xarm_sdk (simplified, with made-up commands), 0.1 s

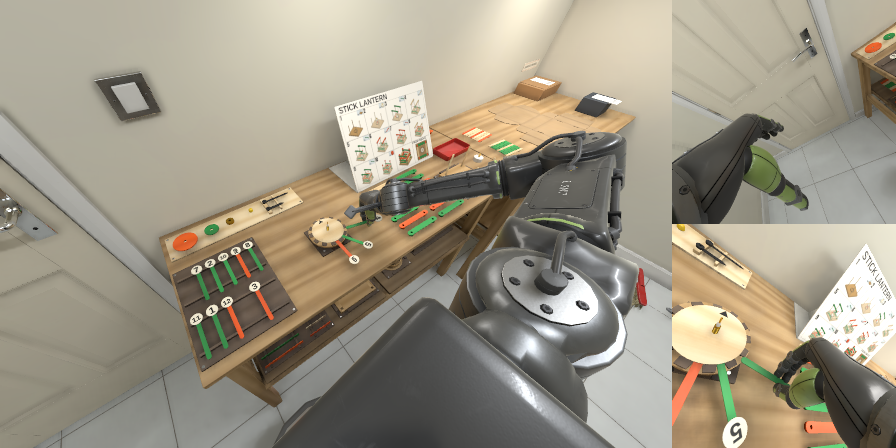R 410 -468 45, 3 -9 -100, 91 -40 7, 5, tips 15 36 124, 23 56 125, 7 56 125, -10 42 56, -22 42 51. L 324 493 345, 0 0 -100, -100 0 0, 96, tips 15 12 123, 21 -106 124, 4 -106 125, -13 -107 122, -28 -104 102. Base. Head -41 48. Camera 80 -52 606, 50 -44 -74, -66 -75 0
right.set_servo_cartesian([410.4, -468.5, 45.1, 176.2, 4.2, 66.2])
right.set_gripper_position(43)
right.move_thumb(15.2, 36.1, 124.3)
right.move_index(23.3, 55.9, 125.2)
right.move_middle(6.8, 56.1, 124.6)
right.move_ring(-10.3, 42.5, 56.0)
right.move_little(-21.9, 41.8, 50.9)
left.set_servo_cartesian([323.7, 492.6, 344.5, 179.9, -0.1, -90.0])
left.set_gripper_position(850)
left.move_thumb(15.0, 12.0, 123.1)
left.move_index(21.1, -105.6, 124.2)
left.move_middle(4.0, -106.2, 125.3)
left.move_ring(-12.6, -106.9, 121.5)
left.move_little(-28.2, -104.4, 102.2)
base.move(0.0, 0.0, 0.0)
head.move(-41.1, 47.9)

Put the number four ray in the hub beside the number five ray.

right.set_servo_cartesian([410.7, -468.4, 43.0, 176.2, 4.3, 66.3])
right.set_gripper_position(0)
right.move_thumb(17.0, 53.2, 118.3)
right.move_index(21.7, 47.6, 122.1)
right.move_middle(5.9, 48.0, 120.6)
right.move_ring(-10.1, 42.1, 56.2)
right.move_little(-21.3, 41.0, 51.5)
left.set_servo_cartesian([323.6, 492.5, 344.6, 179.9, 0.0, -90.0])
base.move(0.1, 0.0, 0.0)
